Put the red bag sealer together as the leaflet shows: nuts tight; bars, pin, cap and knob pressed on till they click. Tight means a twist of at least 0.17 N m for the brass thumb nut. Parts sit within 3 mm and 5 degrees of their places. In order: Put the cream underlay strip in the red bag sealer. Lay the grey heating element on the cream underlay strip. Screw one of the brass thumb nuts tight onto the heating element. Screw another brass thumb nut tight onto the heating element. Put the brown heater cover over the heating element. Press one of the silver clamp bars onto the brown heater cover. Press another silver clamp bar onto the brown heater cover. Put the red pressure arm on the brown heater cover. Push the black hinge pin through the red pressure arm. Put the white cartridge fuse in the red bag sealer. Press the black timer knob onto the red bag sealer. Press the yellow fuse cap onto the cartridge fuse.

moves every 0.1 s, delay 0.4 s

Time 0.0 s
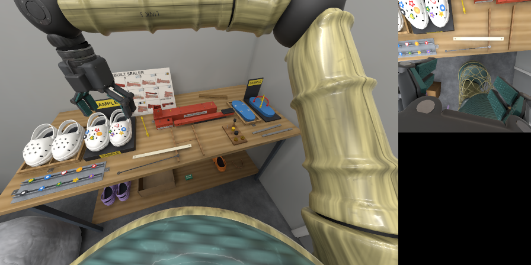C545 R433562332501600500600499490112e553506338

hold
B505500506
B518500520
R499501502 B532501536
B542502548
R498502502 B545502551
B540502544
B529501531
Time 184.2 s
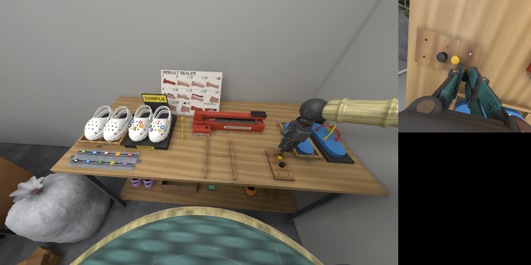C545 R609633351500600500510500600014e669525259

R499493500
R499487500
R499482500e501498494
R499477500e501496492
R497473500e498492493
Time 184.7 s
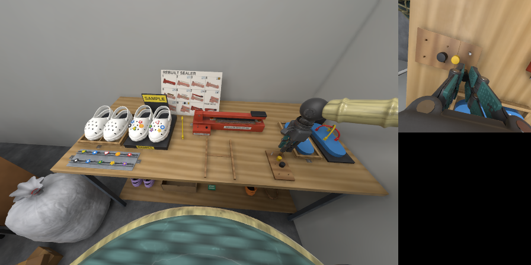C545 R608631351500600500510500600014e668525259

R490472502501500498500e494486499
R482475505503501496500
R472478509505501495500
R464480511506501494500
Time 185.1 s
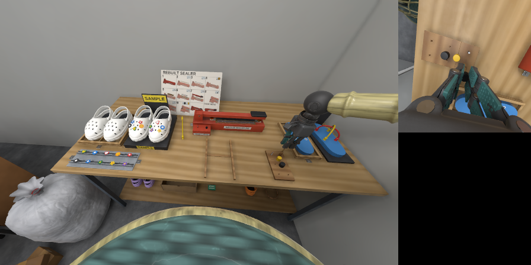C545 R608624351500600500510500600014e669524256

R458482512508501493500e469464526
R454483514509501492500e463464530
R452484514509501492500e457463532
R452485514509501492500e453463531
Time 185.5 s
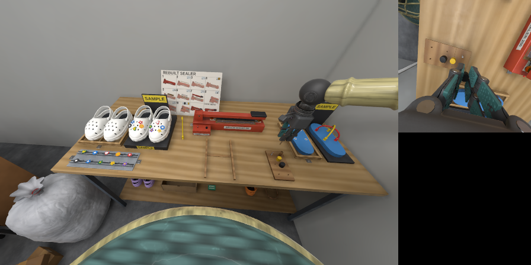C545 R599613354506600506511494599014e663515259

R454488514510500493500e453467529
R456491513512500495500e455473526
R458497513514499497500e459479523
R460502513515498498500e462485523
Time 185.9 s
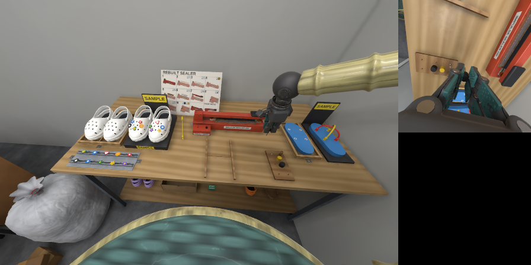C545 R579606361519596518511480597014e647498273

R463507512516498499500e466491524
R464511512518497501500e469496525
R466514511519496501500e471502528
R467513511519496501500e472507532
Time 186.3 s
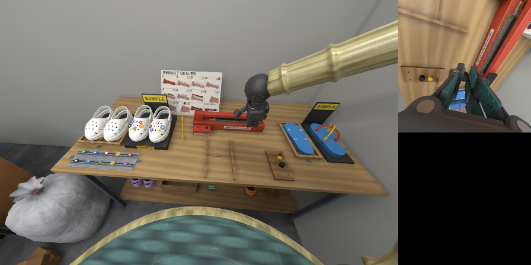C545 R560604367527590535508462592014e627485285

R466513511519497502500e472512535
R466513511519497502500e470517539
R466513511519496501500e467521541
R466513511519496501500e463523541
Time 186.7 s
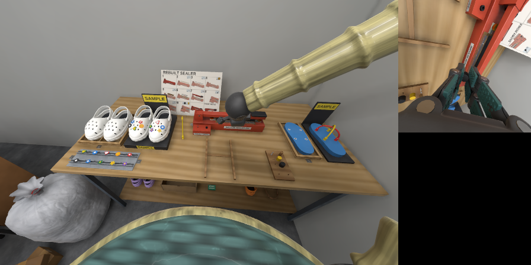C545 R545608372526577558504439579014e611482298

R466513511519496501500e459526540
R466513511519496501500e456529539
R466513511519497501500e453531538
R466513511519497501500e450533535
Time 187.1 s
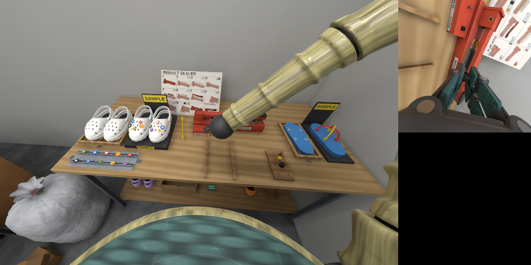C545 R528615378521555581501417556014e593491319

R465513510519496501500e449535531
R466512510518497501500e446534525
R471511510517497500500e438522515
R475510511514497500500e430510504
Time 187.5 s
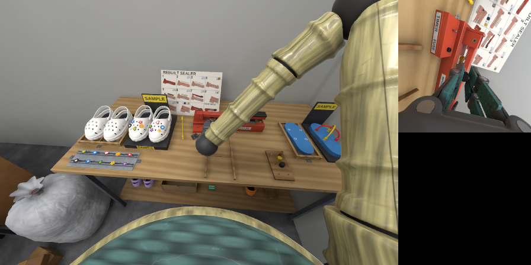C545 R515620383516534593500406535014e579501332

R481507510510498500500e441504498
R487504510507499500500e464505499
R495502508
R499500506501500500500
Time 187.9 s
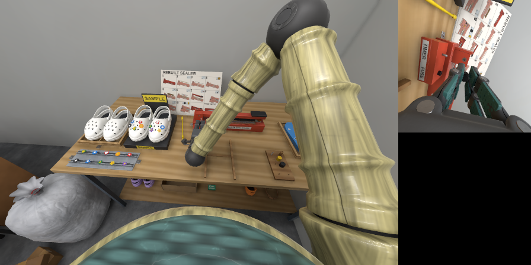C545 R501625387511509599500400509014e554513343

hold
hold
R500500500
R501500500
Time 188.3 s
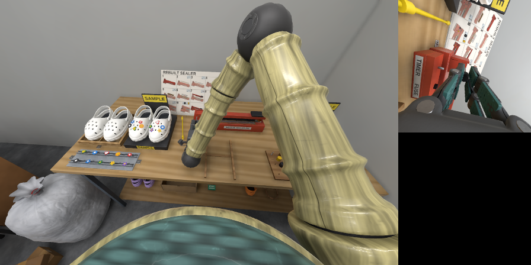C545 R496627392510500600500400500014e537516343

hold
hold
hold
R501500500
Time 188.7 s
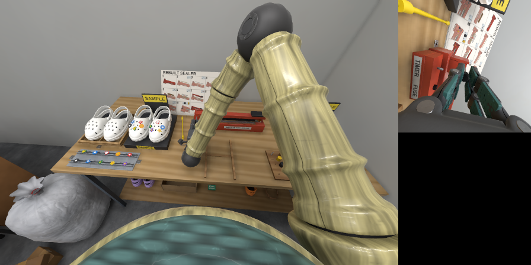C545 R496627392510500600500400500014e537516343

R501501501
R502501501
R503502502
R504502502
R504502502
R504502502
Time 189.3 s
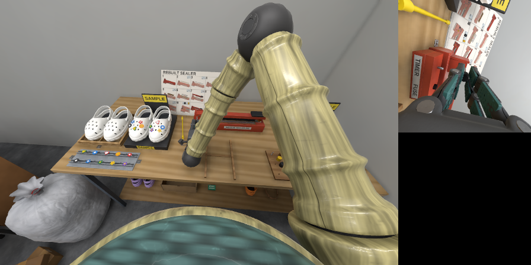C545 R497627392509500600500400500014e537516343

R504502502
R504502502499500501500
R503502503
R501501504
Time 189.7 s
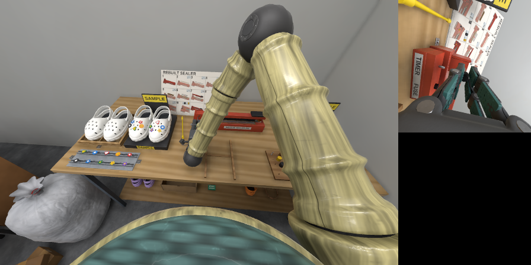C545 R498628393509500600500400500014e538516344

R500500504
R500500505
R500500505
R500500505
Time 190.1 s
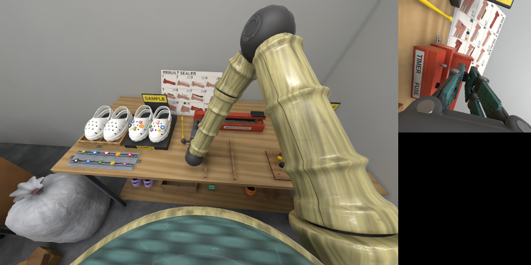C545 R500629394510501600500400501014e539517344

R501499504
R501499503
R500500502
hold
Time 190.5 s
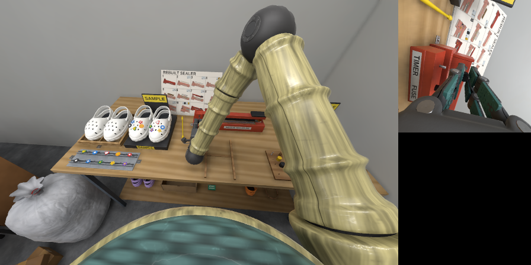C545 R500629397509501600500400501014e540517344

R500500501
hold
hold
R500500502
